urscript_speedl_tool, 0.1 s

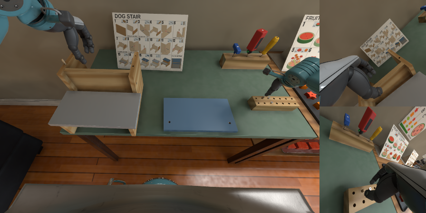R 522 473 402, 0 100 0, 72 0 70, 11, tips 16 28 124, 15 65 125, 7 43 74. L -233 249 367, 0 100 1, -2 1 -100, 40, tips 14 -19 124, 21 -74 126, 4 -74 125. Base. Camera 1370, 0 83 56, 100 0 0

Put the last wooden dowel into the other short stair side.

speedl(in_tool([0.000, 0.000, 0.061, 0.00, 0.00, 0.00]), a=5) # right
rq_move(227) # right
set_thumb([0.000, 0.000, 0.000]) # right
set_index([0.000, 0.000, 0.000]) # right
set_middle([0.000, 0.000, 0.000]) # right
speedl(in_tool([0.000, 0.000, 0.000, 0.00, 0.00, 0.00]), a=5) # left
rq_move(148) # left
set_thumb([0.000, 0.000, 0.000]) # left
set_index([0.000, 0.000, 0.000]) # left
set_middle([0.000, 0.000, 0.000]) # left
set_base([0.000, 0.000, 0.00])
